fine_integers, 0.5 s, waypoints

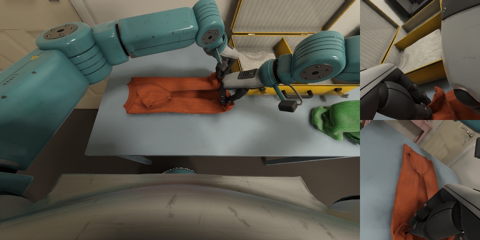R 432 -156 52, 0 0 -100, 46 89 0, 0, tips 15 42 125, 22 51 126, 4 45 124. L 549 -153 53, 0 0 -100, -54 84 0, 0, tips 15 -37 126, 22 -51 126, 4 -53 127. Base. Head 1 66. Camera 195 1 409, 41 0 -91, 1 -100 0
43171,-15627,5243,-7456,-30500,19,0,1501,4200,12468,2176,5076,12576,443,4514,12440,54913,-15271,5311,-8788,30149,-59,0,1499,-3699,12581,2214,-5130,12600,400,-5254,12658,0,0,0,112,11512

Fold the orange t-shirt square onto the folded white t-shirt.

42679,-11073,9434,-7471,-30564,437,8,1639,5360,12032,2030,4153,12235,477,4295,12294,55095,-10594,9596,-8844,30304,-667,0,1668,-5388,12019,2061,-4183,12226,440,-4661,12381,0,-21,0,112,11512
